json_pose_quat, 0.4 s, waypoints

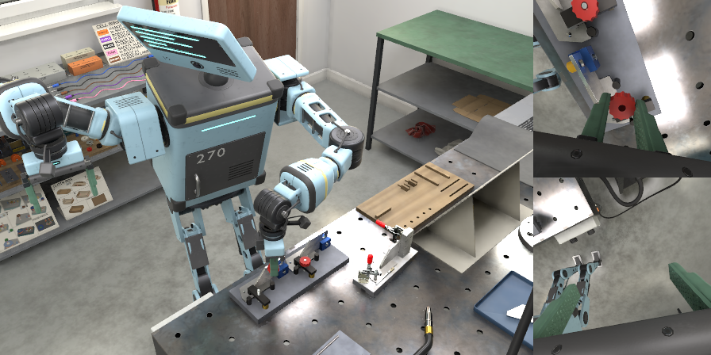R 337 -482 426, 0 0 -100, 0 -100 0, 110. L 478 -46 117, 0 0 -100, 91 -41 0, 29. Base. Camera 1329 -505 1125, -71 37 -59, 48 88 -2
{"right": {"position": [0.337, -0.482, 0.426], "rotation": [0.000, 1.000, 0.000, 0.000], "gripper": 0.110}, "left": {"position": [0.478, -0.046, 0.117], "rotation": [0.002, -0.840, -0.542, 0.000], "gripper": 0.029}, "base": [0.000, 0.000, 0.000]}

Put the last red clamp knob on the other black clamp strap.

{"right": {"position": [0.337, -0.482, 0.425], "rotation": [-0.001, 1.000, 0.000, 0.000]}, "left": {"position": [0.488, -0.097, 0.092], "rotation": [-0.002, -0.754, -0.657, -0.002], "gripper": 0.000}}
